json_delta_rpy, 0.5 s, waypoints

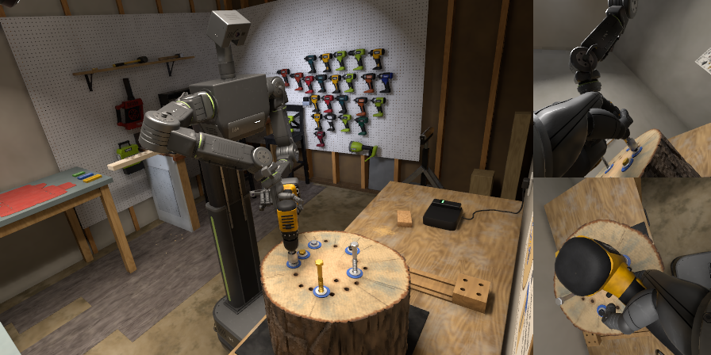R 548 -192 1095, 82 43 -37, -19 -41 -89, 7, tips 27 26 94, 20 55 85, 4 36 75, -8 29 69, -25 42 67. L 380 -187 1038, 55 -61 -57, -38 43 -82, 0, tips 29 -55 86, 17 -35 54, 5 -34 54, -8 -32 49, -18 -32 45. Base. Camera 1113 -817 1566, -69 61 -38, 70 71 -12

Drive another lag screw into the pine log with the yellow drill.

{"right": {"position": {"x": -2.6, "y": -0.5, "z": 0.9}, "rotation": {"roll": -0.2, "pitch": 1.3, "yaw": 0.2}, "grip": 0.00, "thumb": {"thumb_x": -1.0, "thumb_y": 41.2, "thumb_z": -20.2}, "index": {"index_x": -5.5, "index_y": -17.2, "index_z": -43.0}, "middle": {"middle_x": -0.9, "middle_y": 1.8, "middle_z": -33.1}, "ring": {"ring_x": -0.6, "ring_y": 4.4, "ring_z": -30.3}, "little": {"little_x": 6.0, "little_y": -8.1, "little_z": -29.0}}, "left": {"position": {"x": -0.2, "y": 0.2, "z": -1.2}, "rotation": {"roll": -0.3, "pitch": 0.3, "yaw": -0.3}, "thumb": {"thumb_x": -0.4, "thumb_y": -0.5, "thumb_z": -0.3}, "index": {"index_x": 0.0, "index_y": 0.1, "index_z": -0.1}, "middle": {"middle_x": 0.0, "middle_y": 0.0, "middle_z": -0.1}, "ring": {"ring_x": -0.1, "ring_y": 0.1, "ring_z": 0.4}, "little": {"little_x": 0.1, "little_y": 1.0, "little_z": 0.7}}, "base": {"forward": 0.1, "left": 0.1, "turn_left": 0.0}}
